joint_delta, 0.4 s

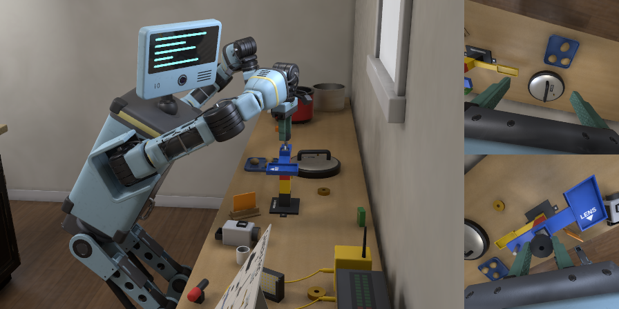R joints 147 5 -87 64 111 -105 -99, 535 -1 265, 0 0 -100, -31 -95 0, 37. L joints 160 63 -84 113 -65 112 -124, 404 318 309, 21 -1 -98, -1 100 -1, 110. Torso joints 346. Base. Camera 650 -1683 792, -16 93 -33, 99 16 -3

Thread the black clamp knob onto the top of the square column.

R493505499510497507504496 B500500500
